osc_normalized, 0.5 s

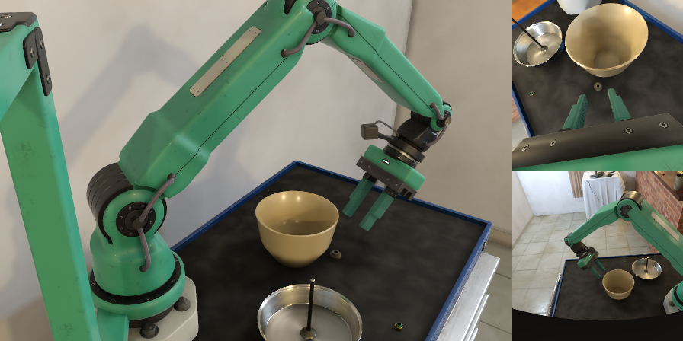R 382 128 74, -59 -20 -79, -32 95 0, 39. Camera 72 -578 573, 15 87 -48, 99 -17 1

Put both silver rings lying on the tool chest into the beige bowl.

[-0.102, -0.037, -0.147, 0.000, 0.000, 0.000, 0.35]
